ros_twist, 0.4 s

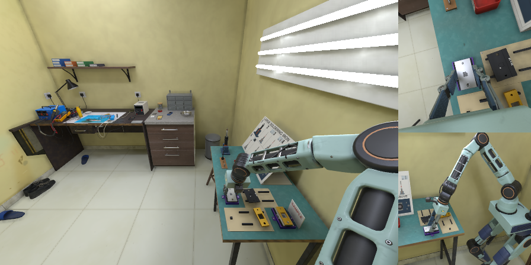R 540 -32 844, 37 -1 -93, 1 -100 1, 45. Base. Camera 12 135 1453, 89 0 -45, 0 -100 0

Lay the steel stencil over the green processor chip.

twist: {linear: {x: 0.000, y: 0.000, z: -0.003}, angular: {x: 0.00, y: 0.00, z: 0.00}}
gripper: {position: 0.055}
cmd_vel: {linear: {x: 0.000, y: 0.000}, angular: {z: 0.000}}
